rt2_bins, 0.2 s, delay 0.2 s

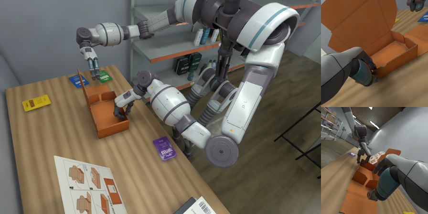R 607 -344 903, 7 50 -86, 17 84 51, 68, tips 22 14 153, 30 102 154, 6 103 154. L 561 -59 837, 1 1 -100, -100 8 -1, 7, tips 21 -44 153, 29 -71 155, 5 -71 154. Base. Camera 804 499 1562, -46 -51 -73, -83 54 14

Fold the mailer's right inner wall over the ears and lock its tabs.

0 128 126 124 133 123 138 109 128 128 128 128 128 128 128 128 128 128 128 128 128 128 128 255 128 129 128 128 129 128 128 127 128 128 128 128
